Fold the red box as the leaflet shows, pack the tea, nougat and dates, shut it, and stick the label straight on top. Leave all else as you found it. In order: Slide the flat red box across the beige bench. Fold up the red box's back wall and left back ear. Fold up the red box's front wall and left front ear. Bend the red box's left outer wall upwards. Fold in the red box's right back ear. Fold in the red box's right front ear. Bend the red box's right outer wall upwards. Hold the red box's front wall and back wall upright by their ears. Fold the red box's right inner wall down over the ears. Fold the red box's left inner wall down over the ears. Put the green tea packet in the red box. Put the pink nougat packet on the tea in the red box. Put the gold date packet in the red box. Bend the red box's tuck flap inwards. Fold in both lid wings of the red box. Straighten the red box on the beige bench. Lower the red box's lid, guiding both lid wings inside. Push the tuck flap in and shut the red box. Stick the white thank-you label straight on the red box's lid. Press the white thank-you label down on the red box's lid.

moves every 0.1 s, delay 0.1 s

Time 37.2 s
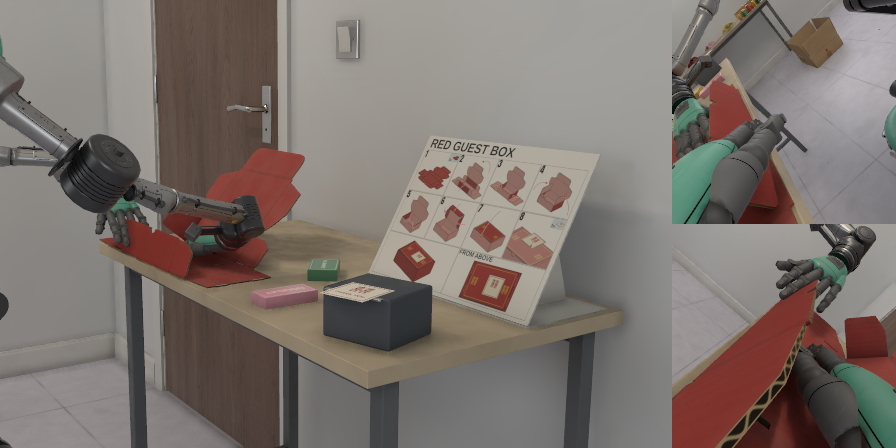C510 R433610675482595524439470573029t555604574i525643597m501654602r483644597l460623585e411544588 L383601716508599486459516590029t556396575i526357597m510348604r484361605l461377585e295546721

Ri505494506m509480517r500498503 L504502502m483499498r499496495
Rm509480517r500498503 Lm483501499r499497496
Ri505495505m510481517r500498503 Lm483502500r500498497
Ri505495505m510481517r500499502 L495502509500492503500m483502499r500497496
Rr499500501 L481501520500485502500m482502500r500496495
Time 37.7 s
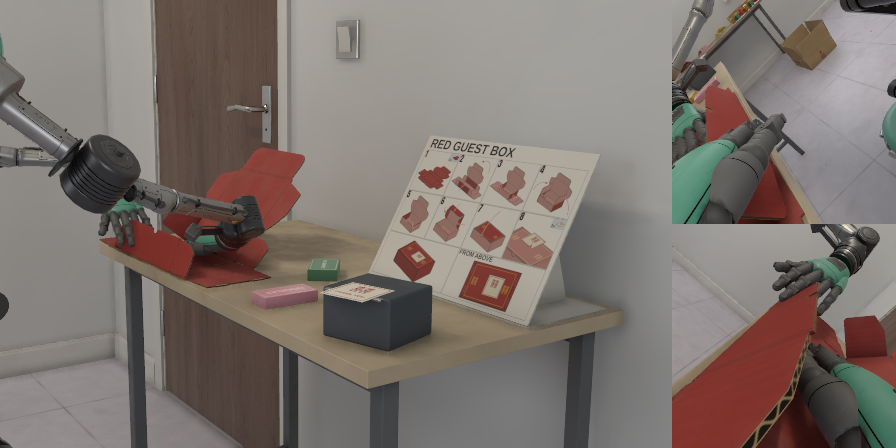C510 R433609676481595525439469573029t555604574i527643597m502654602r483644598l460623585e411544588 L384601715508599487461515591030t556396575i526357597m506346601r483358602l461377585e295546721

Rm511480517 L466500526500480502500e450489509
L455499525499477501500m483505504
Ri502494506m511479518r501496505 L451501514497475500500m487504503r500497495
Ri501494506r501495505 L450503503496474498500m491504503r500497495
Rm511478518 L455504495495476496500m494505504r501497494e437462497
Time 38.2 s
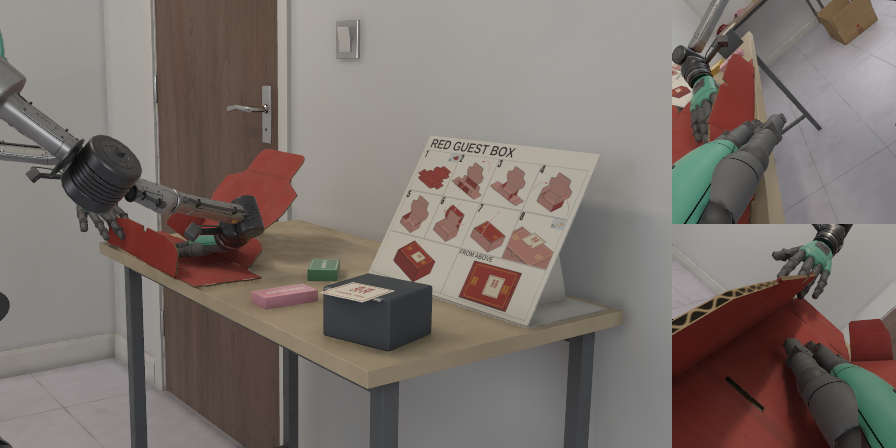C510 R432610676482595523439470573030t555604574i530644596m504654601r483645597l460623585e411544589 L364601722511599489433516572030t556396575i526357597m496345599r481357600l461377585e264537722

Ri499494506r500496504 L463504490495479495500m495504504r503497494e451459498
Rr500499501 L468505488495480495500m496503503r504497495e461463495
Rr499499501 L472507484495480493500m498502502r505498495e466474488
Ri498494507m509478519 L477510480495480491500m501499499r506501499e467490477
Ri497494507r498498502 L482512478496479490500m505497497
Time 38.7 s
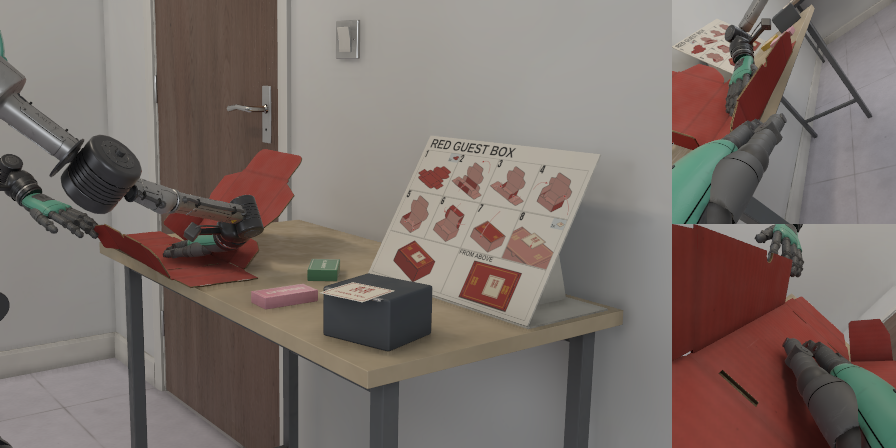C510 R432610676482595523438470573030t555604574i531643596m505654601r484646597l460623585e411544589 L347604715527596488414529542027t556396575i526357597m493351605r481352592l461377585e243522716

Ri496494507m508477519 L486513477496477490500m508496497r502502503
L488514476497477489500m507498498r499501504
Ri495493508m508476520r498498503 L490514476498478489500m506499499r498501504
Ri495494507r497498502 L493511482498483492500
Ri494494507
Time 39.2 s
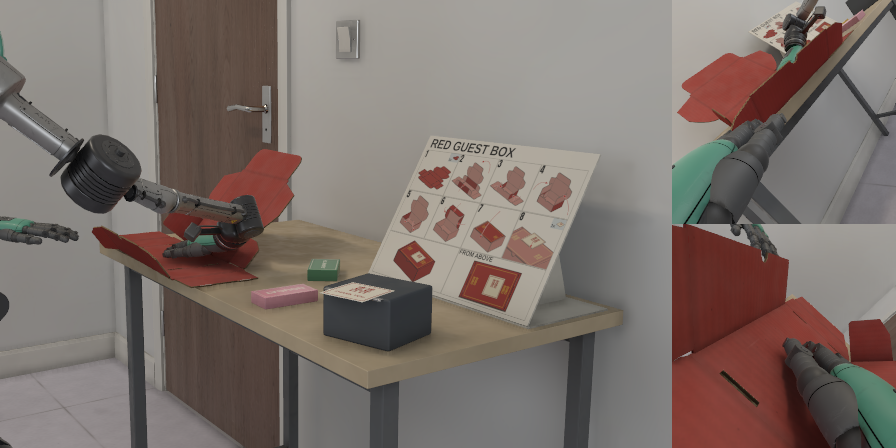C510 R432610676481595523438470572030t555604574i530644597m505654601r483645597l460623585e411544589 L341609704547588497412547507029t556396575i526357597m503347602r483354596l461377585e231535686

Ri494494507
Ri494494506m509476520r499498502
Ri494495505
Ri494495505
Ri494493507m509475520r499498503
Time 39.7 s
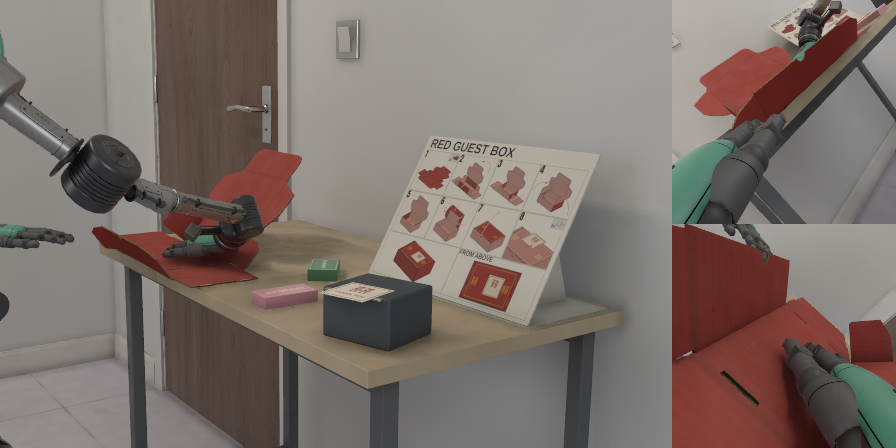C510 R432610676482595523437470572030t555604574i528644596m504654601r482645597l460623585e411544589 L341611702550587499413550501029t556396575i526357597m504347602r483355597l461377585e231537677

L502501500500500500500
Rm509475521
hold
Rr500497503
Rm509475520
Rr500497502 L502502503500501500500
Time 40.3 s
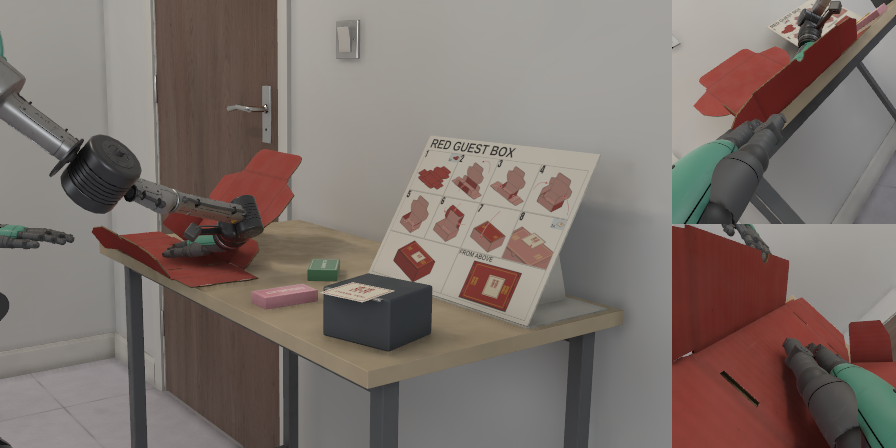C510 R432610676482595524437470572030t555604574i526643597m504654602r482645598l460623585e411544589 L341611701550587499413550501029t556396575i526357597m504347602r483355597l461377585e231538677

Ri495494506r500498501 L505512515500505500500
Rm509475520 L509521527500509500500e520516528
L514524535500511500500
Rr500499501 L519521536500510500500
Ri496495506 L526512531500506501500
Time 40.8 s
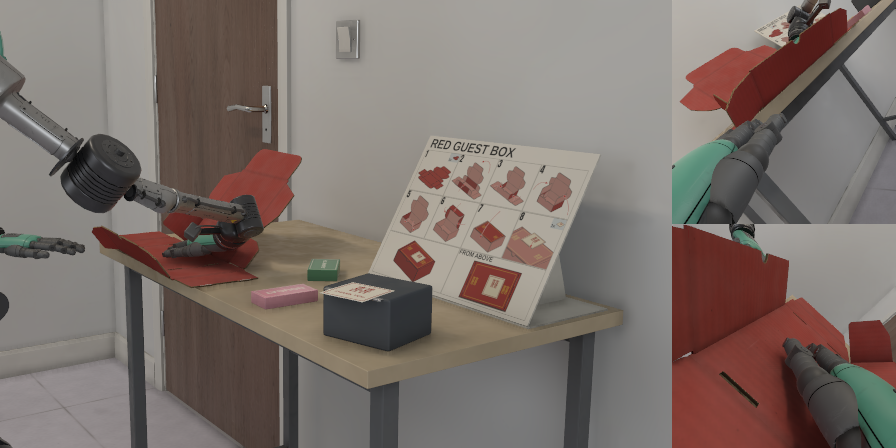C510 R432610676482595523437470572029t555604574i526643597m504654602r482644597l460623585e411544589 L345619713550586493415551512029t556396575i526357597m505347602r483355597l461377585e238544686

L530503524500502501500
Rm509474520r500500501 L527499518
Ri497495505 L524495514e515503516
Rr500499502 L519486511r485497497e504492520
Rr500500501 L515476512498499504500m496499500r481496497
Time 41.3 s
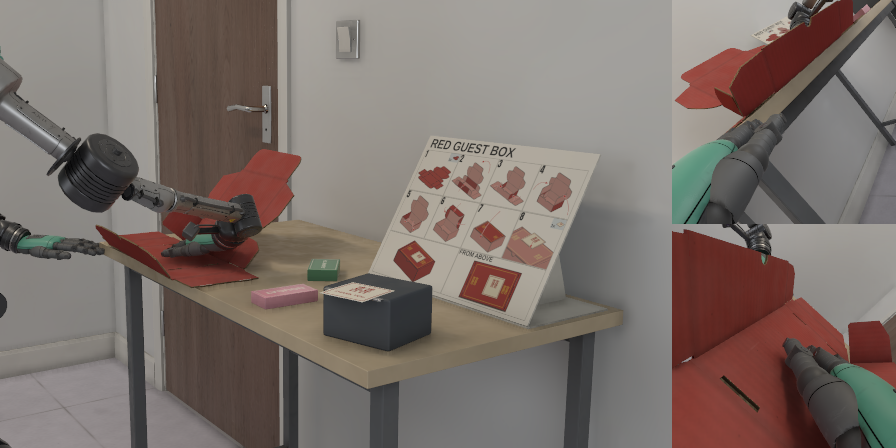C510 R431609676482595524438470572029t555604574i525642598m504653603r482644598l460623585e411544589 L354619721552585491417553519028t556396575i526357597m511350605r499364604l461377585e249550696

Ri499495504m510476519r500500499 L517470516498504505500m495498498r479492494
Ri499496504r500501499 L520467520498509506500m493495495r477484487
L525466522499512507500m492496495r475476479
Ri498495505 L531466522501514508500m495497496r473467472
Ri499496504 L539466521503516508500m497497497r473462470
